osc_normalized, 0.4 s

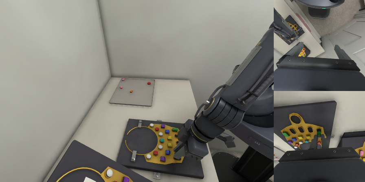R 454 -248 58, 26 -30 -92, 76 65 0, 13. L 376 32 467, 0 0 -100, 0 100 0, 110. Base. Camera 722 -117 518, -50 -65 -57, -77 64 -5

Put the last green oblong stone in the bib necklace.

[0.001, 0.000, -0.077, 0.000, 0.000, 0.000, 1.00, 0.000, 0.000, 0.000, 0.000, 0.000, 0.000, -1.00, 0.000, 0.000, 0.000]
